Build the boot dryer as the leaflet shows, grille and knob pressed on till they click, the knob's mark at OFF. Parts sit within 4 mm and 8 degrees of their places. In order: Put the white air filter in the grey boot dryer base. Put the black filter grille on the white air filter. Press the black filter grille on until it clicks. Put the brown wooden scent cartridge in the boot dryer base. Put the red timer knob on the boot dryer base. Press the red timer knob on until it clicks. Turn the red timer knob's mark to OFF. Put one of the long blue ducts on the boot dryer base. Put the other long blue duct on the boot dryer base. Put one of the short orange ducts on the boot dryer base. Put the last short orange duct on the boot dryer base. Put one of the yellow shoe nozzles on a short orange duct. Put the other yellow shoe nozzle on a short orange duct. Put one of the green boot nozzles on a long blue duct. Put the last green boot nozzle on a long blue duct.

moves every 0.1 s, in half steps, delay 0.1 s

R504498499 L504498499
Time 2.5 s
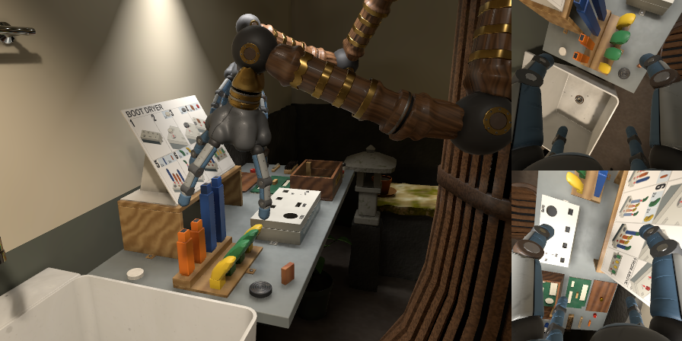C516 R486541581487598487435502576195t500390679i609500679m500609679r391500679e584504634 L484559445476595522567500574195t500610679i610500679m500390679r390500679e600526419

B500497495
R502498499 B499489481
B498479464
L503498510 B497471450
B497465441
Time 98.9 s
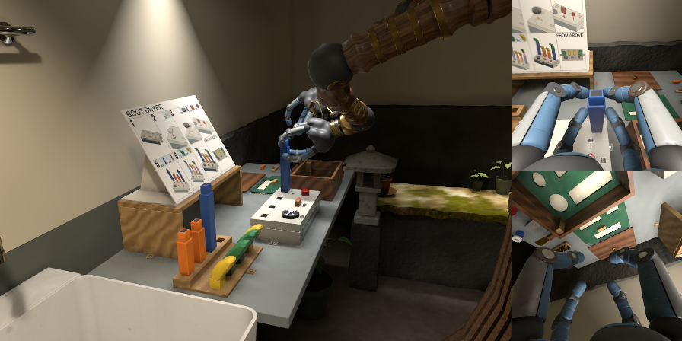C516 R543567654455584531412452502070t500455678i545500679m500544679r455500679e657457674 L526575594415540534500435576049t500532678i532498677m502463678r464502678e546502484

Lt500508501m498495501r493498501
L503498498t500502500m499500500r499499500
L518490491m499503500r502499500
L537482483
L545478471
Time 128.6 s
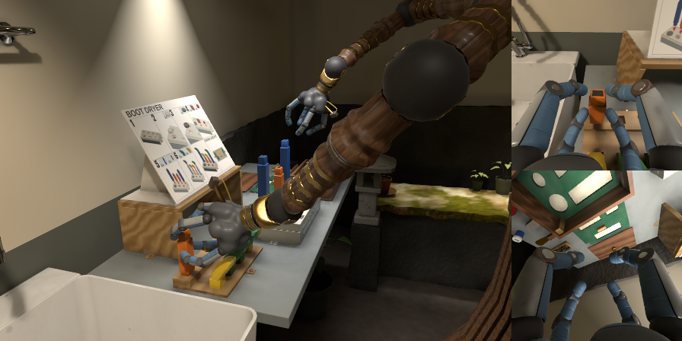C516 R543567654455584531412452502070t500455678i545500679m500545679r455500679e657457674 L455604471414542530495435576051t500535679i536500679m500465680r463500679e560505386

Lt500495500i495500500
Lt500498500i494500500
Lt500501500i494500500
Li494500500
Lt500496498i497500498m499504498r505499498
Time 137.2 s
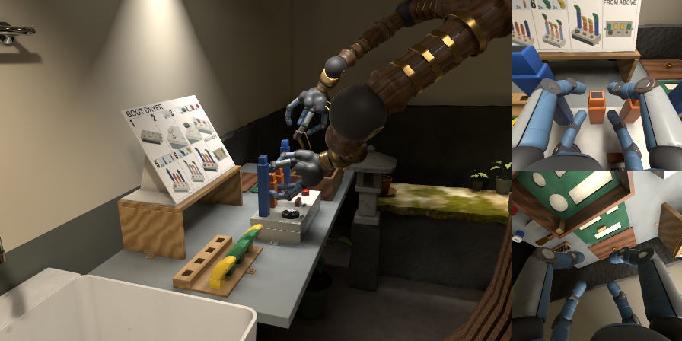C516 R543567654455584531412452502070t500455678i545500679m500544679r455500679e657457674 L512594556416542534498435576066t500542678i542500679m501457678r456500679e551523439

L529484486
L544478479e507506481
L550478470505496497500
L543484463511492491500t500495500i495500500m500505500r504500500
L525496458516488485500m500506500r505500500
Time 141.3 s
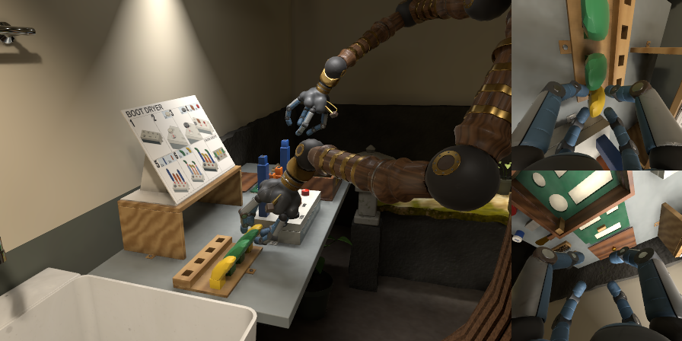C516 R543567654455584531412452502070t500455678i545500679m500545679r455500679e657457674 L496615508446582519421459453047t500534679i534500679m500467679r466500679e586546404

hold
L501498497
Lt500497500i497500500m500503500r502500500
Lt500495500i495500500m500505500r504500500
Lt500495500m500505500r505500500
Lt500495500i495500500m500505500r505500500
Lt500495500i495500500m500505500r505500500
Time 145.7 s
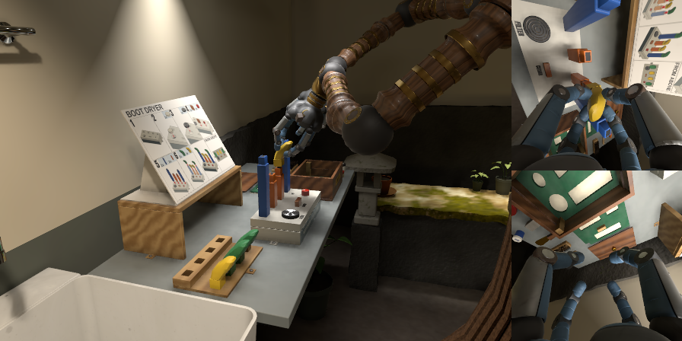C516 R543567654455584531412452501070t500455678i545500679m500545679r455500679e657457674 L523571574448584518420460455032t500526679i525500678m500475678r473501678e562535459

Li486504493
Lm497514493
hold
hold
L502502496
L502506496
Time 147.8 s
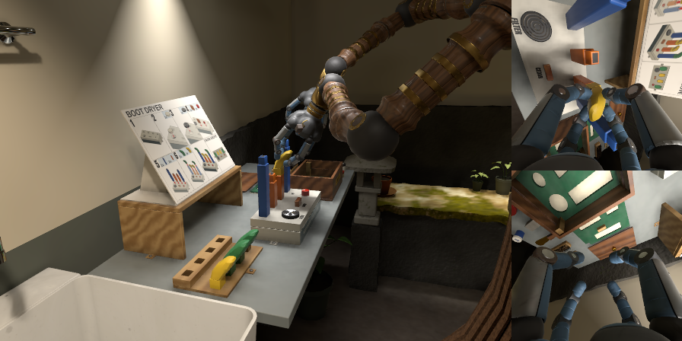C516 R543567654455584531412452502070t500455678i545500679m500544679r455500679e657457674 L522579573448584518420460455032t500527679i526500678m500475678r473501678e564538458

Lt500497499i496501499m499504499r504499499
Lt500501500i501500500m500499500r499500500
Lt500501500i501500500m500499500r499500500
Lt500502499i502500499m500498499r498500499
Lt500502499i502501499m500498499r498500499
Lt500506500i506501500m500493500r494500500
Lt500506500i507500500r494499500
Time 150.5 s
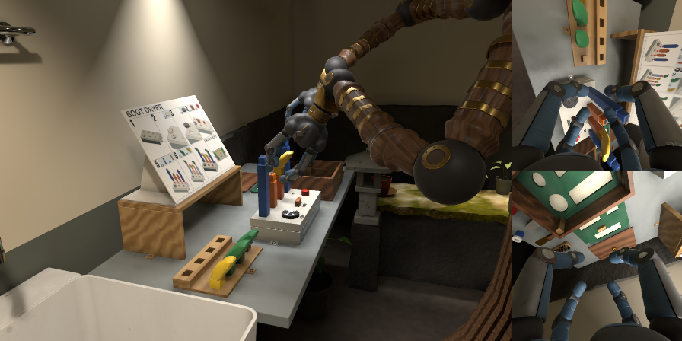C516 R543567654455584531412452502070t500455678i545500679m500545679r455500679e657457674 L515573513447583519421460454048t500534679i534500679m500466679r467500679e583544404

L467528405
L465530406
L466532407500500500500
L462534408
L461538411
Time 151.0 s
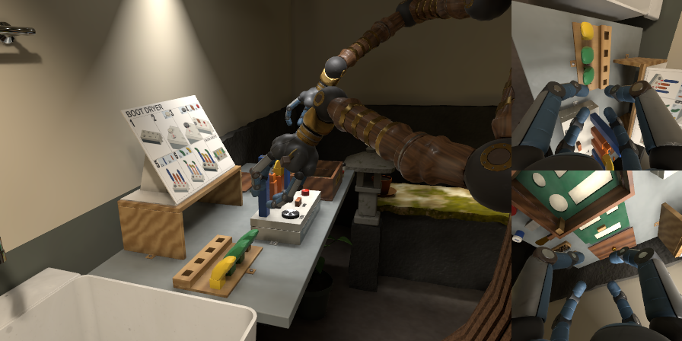C516 R543567654455584531412452502070t500455678i545500679m500545679r455500679e657457674 L505582488447582519421459454048t500534679i534500679m500466679r467500679e594539385

L461542413503500501500e531486463
L460548419e528490473
L454554429e511492484
L455558441
L463552457
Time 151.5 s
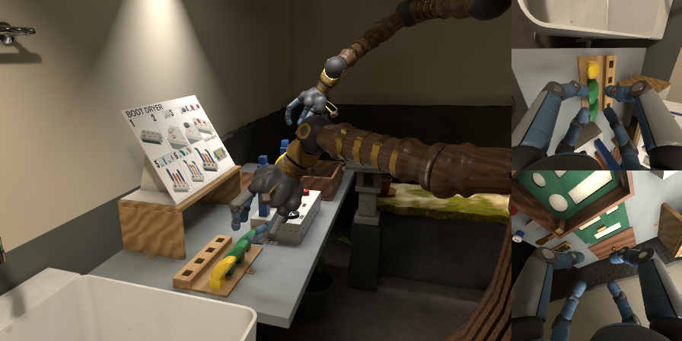C516 R543567654455584531412452502070t500455678i545500679m500545679r455500679e657457674 L493595465447582520421460454048t500534679i534500679m500466679r467500679e602535375

L474538474
L488518489
hold
hold
hold
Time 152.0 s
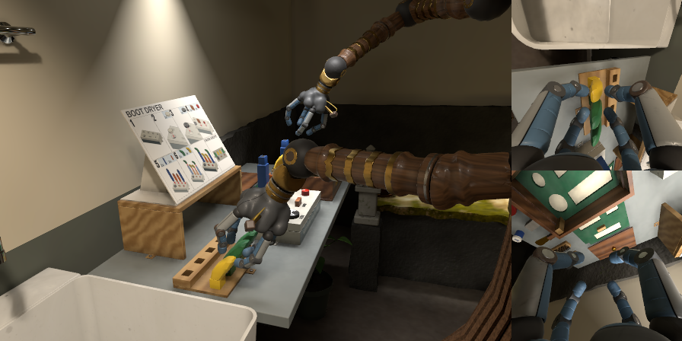C516 R543567654455584531412452501070t500455678i545500679m500545679r455500679e657457674 L486604459446582520421460454048t500534679i534500679m500466679r467500679e601534375

L502500499
L500502500
L501502502
hold
hold
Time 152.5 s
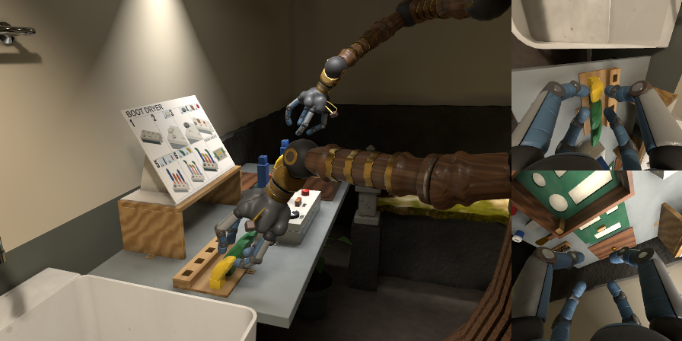C516 R543567654455584531412452502070t500455678i545500679m500544679r455500679e657457674 L486604459446582520421460453048t500534679i534500679m500466679r467500679e601535375

hold
L495512503
L485526507501498502500
L482532509501496502500
L482532509
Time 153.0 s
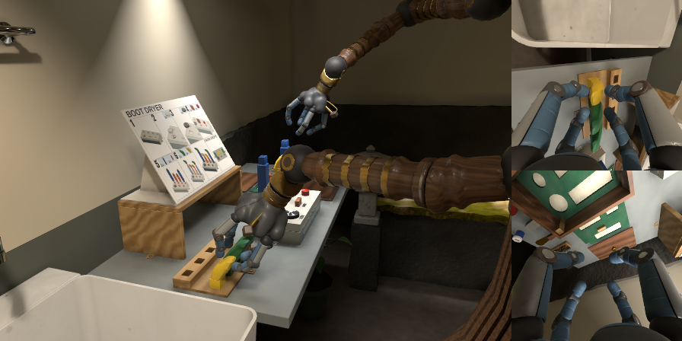C516 R543567654455584531412452502070t500455678i545500679m500545679r455500679e657457674 L484608460446582519422460452048t500534679i534500679m500466679r467500679e600536377

L485528507
L488522503
L491518504
L492516503
L496508500
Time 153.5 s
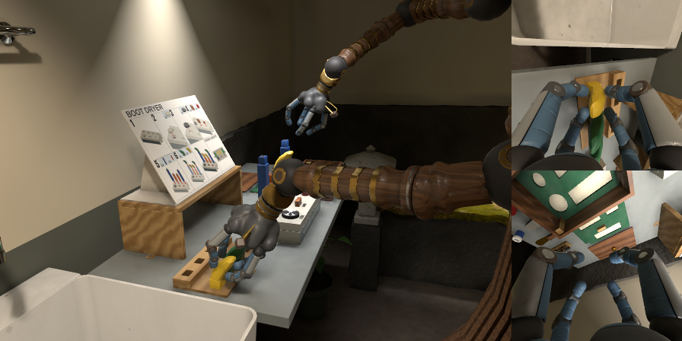C516 R543567654455584531412452502070t500455678i545500679m500545679r455500679e657457674 L480616462446582519422460452048t500534679i534500679m500466679r467500679e597538382

hold
L502498499
Lt500497500i497500500m500503500r503500500
Lt500495500i495500500m500505500r505500500
Lt500495500i495500500m500505500r505500500
Lt500495500i495500500m500506500r505500500
Lt500495500i495500500m500506500r506500500
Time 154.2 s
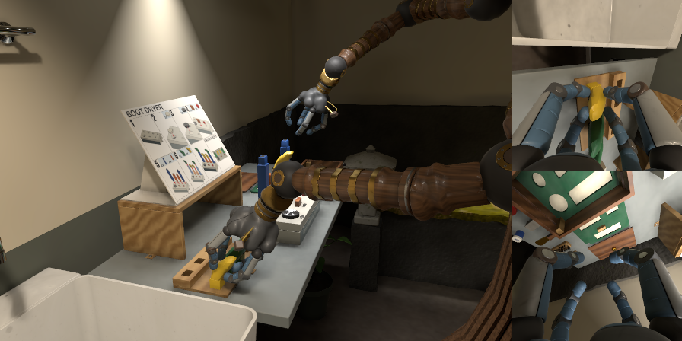C516 R543567654455584531412452502070t500455678i545500679m500545679r455500679e657457674 L479616463446582519422459452040t500529679i530500679m500470679r470500679e596538383

Lt500500499i495500500m500506500r501500500
Lt500501499i494500499m500501499
Lt500493497i492500496m499509496r510500496
Lt500487495i487500492m499514492r517499492
Lt500486495i486500492m500516492r519499491
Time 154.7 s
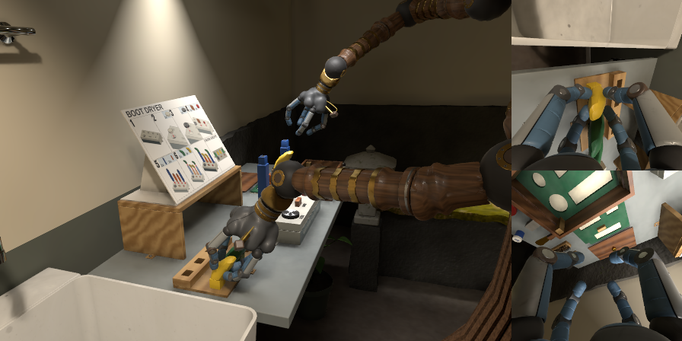C516 R543567654455584531412452502070t500455678i545500679m500545679r455500679e657457674 L479616462446582519422459452035t500529679i526500679m500474679r471501680e596538383

Lt500488495
Lt500488494i485502492m499517491
Lt500487493i483502491m499519490r520500490
Lt500485493i480502490m499521489r522500489
Lt500485492i479502489m498522488r523499488
L502494499
L502476499
L503454498e494492494
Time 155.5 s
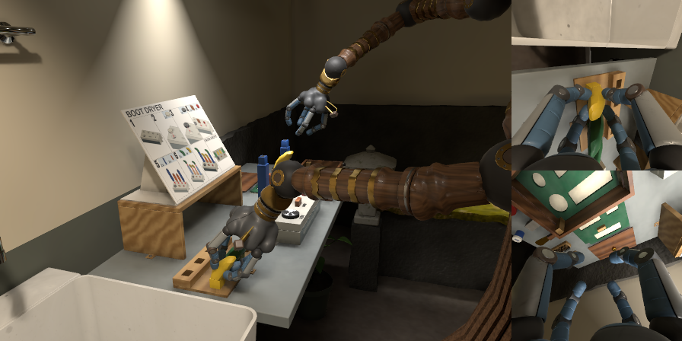C516 R543567654455584531412452502070t500455678i545500679m500545679r455500679e657457674 L479616463445582519422459452031t500526678i525499678m501475678r474501679e596538383

L509440499t500489495i486503493m498515493r516499492e496488491
L519436504
L538428507t500488494i484503491m498517491r518499490
L554420510t500486493i481503490m498519490r520498489
L560418523t500485493i479504489m498521489r522498488
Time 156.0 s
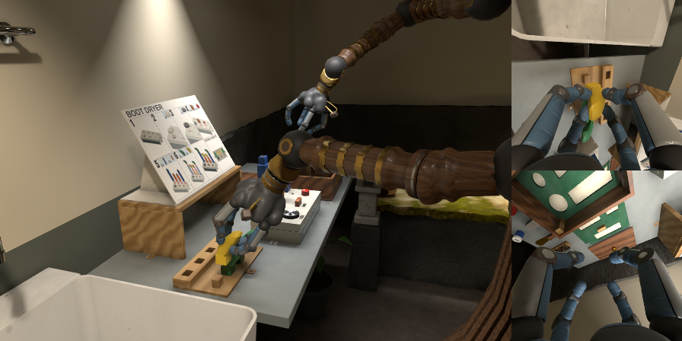C516 R543567654455584531412452502070t500455678i545500679m500545679r455500679e657457674 L485598464445582519423459452032t500526679i525499678m501475678r474501679e598535378

L561422539499500498500t500485492
L555430555e483504514
L549438568e472510527
L546444579e461510539
L545448585e454512546
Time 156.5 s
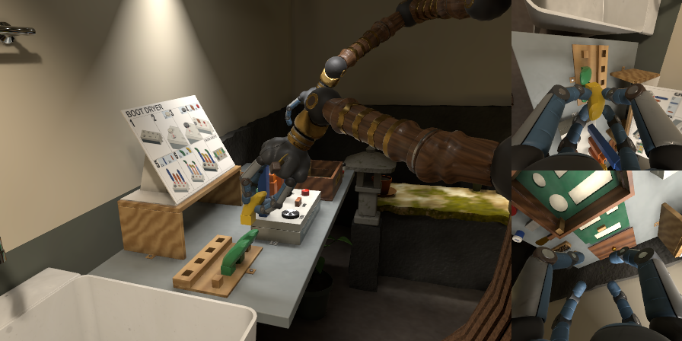C516 R543567654455584531412452502070t500455678i545500679m500545679r455500679e657457674 L500578478446582518422459452031t500526679i525499678m501475678r474501679e597535378

L542452587e448512555
L540456588e445510562
L539456589499502498500t500487494i482505491m497518491r519498490e443508570
L539458589t500489495i486505493m497515493r516498492
L537460590
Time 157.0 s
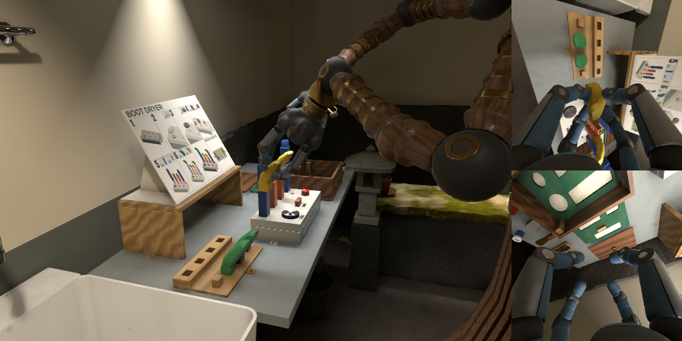C516 R543567654455584531412452502070t500455678i545500679m500545679r455500679e657457674 L511566503447583518422460453031t500526679i525500678m501475678r474501679e583537393

L537460590
L537460590
L534464593
L527474597502502499500
L520486597
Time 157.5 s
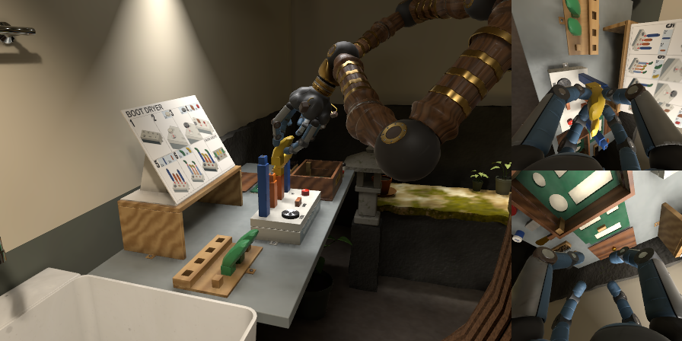C516 R543567654455584531412452502070t500455678i545500679m500545679r455500679e657457674 L521555529447583518421460453032t500526679i526500678m501475678r474501679e568537417

L502508592
L483532585t500488494i484505492m496515492
L473552565t500486493i482505491m496518491r519497490
L472560544t500485492i480505489m496520489r521497488
L481554522t500484492i479505489m496521489r522497488
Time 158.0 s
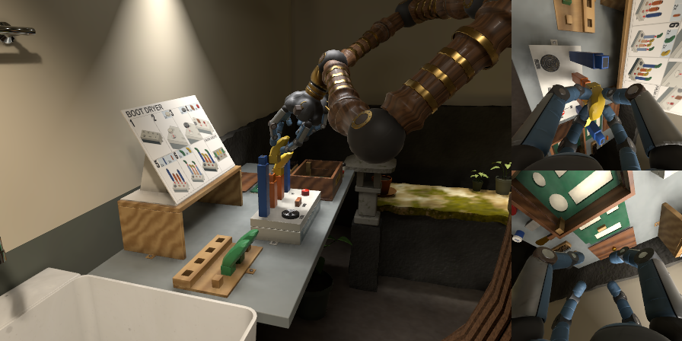C516 R543567655455584531412452502070t500455678i545500679m500545679r455500679e657457674 L518563552448583518421461453032t500526679i525500678m501475678r474501679e560534439

L493540504
L498520497
Lt500487493i482506490m496517491r519497490
Lt500489494i486506492m496514493r515497492
L502500496
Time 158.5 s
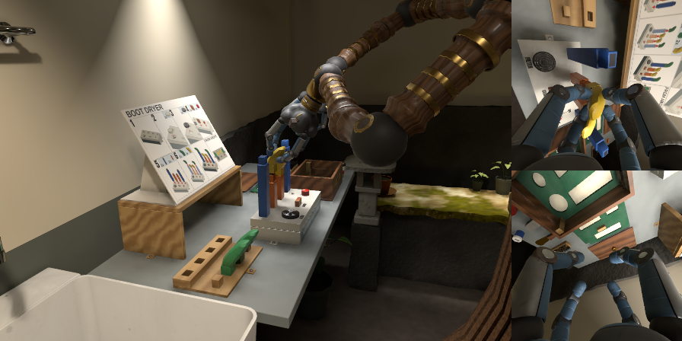C516 R543567654455584531412452502070t500455678i545500679m500544679r455500679e657457674 L516570555447583519421461453031t500526679i525500678m501475678r474501679e562537440

Lt500489495i485506493
hold
hold
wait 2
L502496496
hold
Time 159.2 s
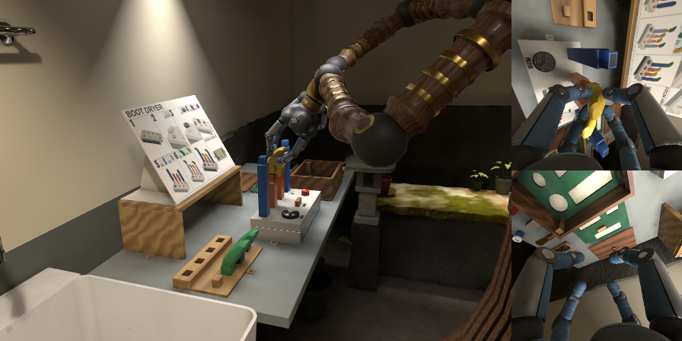C516 R543567654455584531412452502070t500455678i545500679m500544679r455500679e657457674 L516571555448583519421461453032t500527679i526500679m501475678r474501679e562537440

hold
hold
L501502497
L501506497
L502508496
L503508498t500488494m495513493
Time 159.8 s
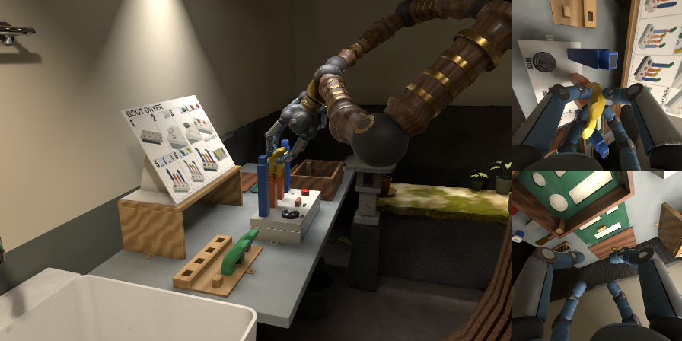C516 R543567654455584531412452502070t500455678i545500679m500545679r455500679e657457674 L516571554448583519421461453032t500527679i526500679m501475678r474501679e563537440

L503510498
L501510497
L501508497
L502508496
L502510496
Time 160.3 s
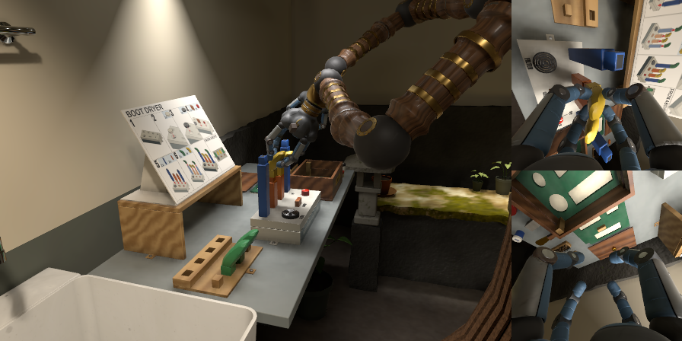C516 R543567654455584531412452502070t500455678i545500679m500545679r455500679e657457674 L516574555448583519421461453032t500527679i526500679m501475678r474501679e564538440

L501510497
L501508497
L502508496
L502510496
hold
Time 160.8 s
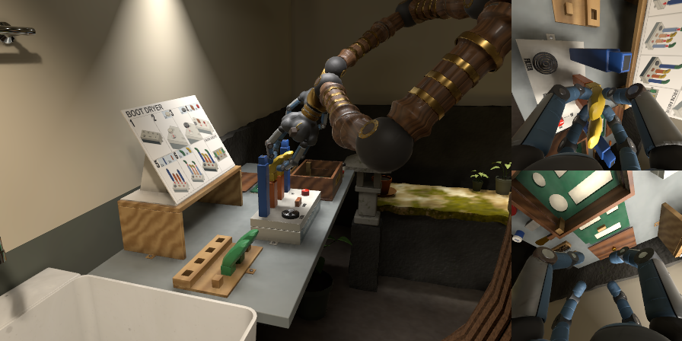C516 R543567654455584531412452502070t500455678i545500679m500544679r455500679e657457674 L516577554447583519421461453032t500527679i526500679m501475678r474501679e565539439

hold
hold
Lt500492497i491504496m497508497r510498496
Lt500499499i498501499m499501499r502500499
Lt500501500i501500500m500499500r499500500
Lt500502500i501500500m500499500r499500500
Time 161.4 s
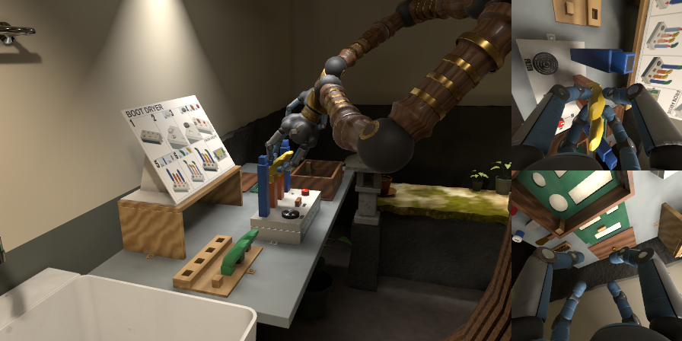C516 R543567654455584531412452502070t500455678i545500679m500545679r455500679e657457674 L516578554448583519421461453034t500528679i526500679m501474679r473501679e565539439

Lt500502500i502501500m500498500r498500500
Lt500502500i502501500m500498500r497500500
Lt500506500i507501500m499493500r493499500
Li507500500m499493500
Lt500504500i505500500
